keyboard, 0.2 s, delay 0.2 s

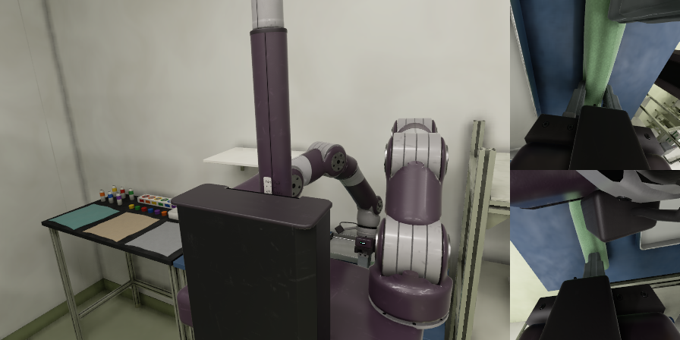R 406 603 887, 0 100 1, 52 -1 86, 0. L 307 632 943, -15 96 -25, -49 -29 -82, 35. Base. Camera 1480, -2 27 96, 100 6 0

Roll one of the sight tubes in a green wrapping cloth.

R> f1 L> x4
